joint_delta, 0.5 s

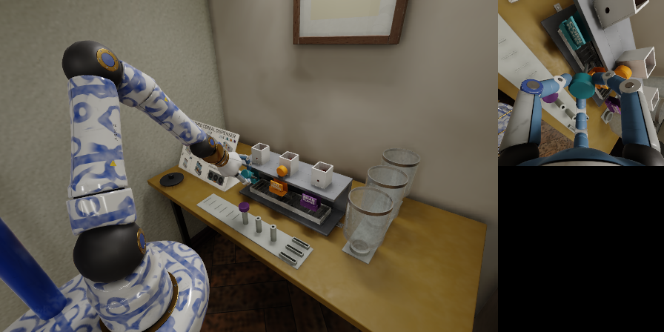R joints -52 31 -37 125 -4 -7 93, 566 112 209, 64 -4 -77, 31 -90 31, 36, tips 0 -24 146, 24 14 146, -23 13 146. Torso joints 581. Base. Camera -14 -400 716, 65 55 -52, 60 -79 -8

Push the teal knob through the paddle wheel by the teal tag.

R293718359530702250554485t500515493i481489491m519489490 B500500500
